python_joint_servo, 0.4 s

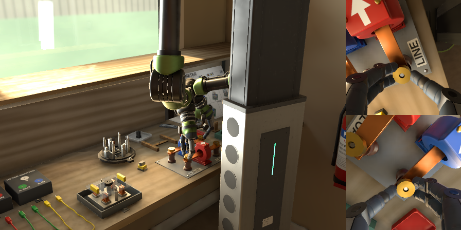R joints -37 -1 77 -17 -108 -28, 338 -62 73, 3 5 -100, 43 90 6, 24, tips 0 -18 146, 12 23 147, -12 23 147. L joints -39 -21 94 16 -107 26, 195 94 72, 6 -2 -100, -97 23 -6, 19, tips 0 18 145, 12 -17 146, -12 -19 146. Torso joints 834. Base. Camera -910 766 702, 83 -45 -33, -48 -88 -1
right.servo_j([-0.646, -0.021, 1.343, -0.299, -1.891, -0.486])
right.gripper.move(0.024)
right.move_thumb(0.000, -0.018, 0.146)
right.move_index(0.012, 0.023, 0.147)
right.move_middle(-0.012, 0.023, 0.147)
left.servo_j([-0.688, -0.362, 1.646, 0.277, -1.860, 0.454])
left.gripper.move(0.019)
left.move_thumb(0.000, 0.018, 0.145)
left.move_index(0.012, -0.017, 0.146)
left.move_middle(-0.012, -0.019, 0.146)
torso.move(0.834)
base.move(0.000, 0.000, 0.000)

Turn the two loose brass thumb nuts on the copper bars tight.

right.servo_j([-0.504, -0.006, 1.326, 0.203, -1.930, 0.344])
right.gripper.move(0.004)
right.move_thumb(0.000, 0.011, 0.130)
right.move_index(0.012, -0.001, 0.137)
right.move_middle(-0.012, 0.001, 0.138)
left.servo_j([-0.915, -0.343, 1.632, -0.177, -1.915, -0.285])
left.gripper.move(0.003)
left.move_thumb(0.000, -0.010, 0.130)
left.move_index(0.012, 0.005, 0.137)
left.move_middle(-0.012, 0.003, 0.137)
